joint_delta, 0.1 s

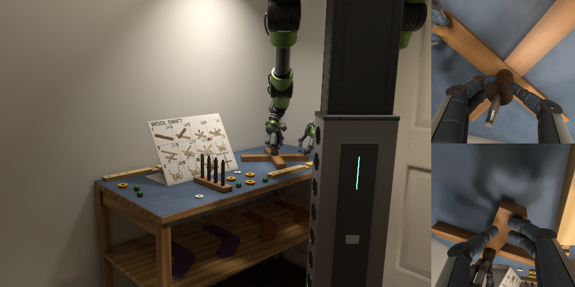R joints -10 25 49 54 -39 136, 645 -7 854, -1 42 -91, -87 -45 -19, 15, tips 0 -17 145, 12 16 146, -12 15 147. L joints -10 36 42 -21 -101 -42, 630 148 875, 10 -12 -99, -60 79 -15, 21, tips 0 19 144, 12 -19 146, -12 -20 146. Torso joints 757. Base. Camera -1453 491 1351, 98 -1 -21, -1 -100 0

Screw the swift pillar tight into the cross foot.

R500500492509503489505t500500501i500509503m500500500 L499499506500495499485t500471484i500524490m500526488 B500500500
